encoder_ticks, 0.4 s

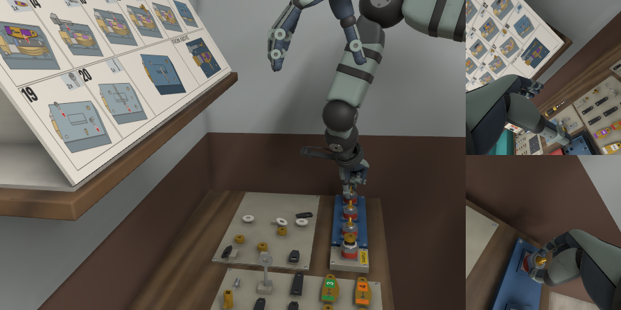R joints 111 26 10 101 56 -10 90, 369 -430 840, 0 0 -100, -50 -87 0, 15, tips 11 22 104, 14 60 105, 5 38 53, -8 36 47. L joints 164 1 45 99 42 -30 7, 487 21 1233, 0 0 -100, -100 0 0, 81, tips 13 10 103, 18 -89 104, 3 -89 105, -11 -90 102. Torso joints 775. Base. Camera 537 585 1320, 10 -93 -34, -99 -9 -6
3313,2340,2163,3199,2688,1930,3070,15,11,22,104,14,60,105,5,38,53,-8,36,47,3916,2059,2562,3179,2522,1703,2122,81,13,10,103,18,-89,104,3,-89,105,-11,-90,102,775,0,0,2048

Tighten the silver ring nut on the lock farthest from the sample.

3312,2340,2165,3195,2688,1924,3073,15,11,21,104,14,61,105,5,38,52,-8,36,47,3916,2059,2562,3179,2522,1703,2122,81,13,10,103,18,-89,104,3,-89,105,-11,-90,102,775,0,0,2048
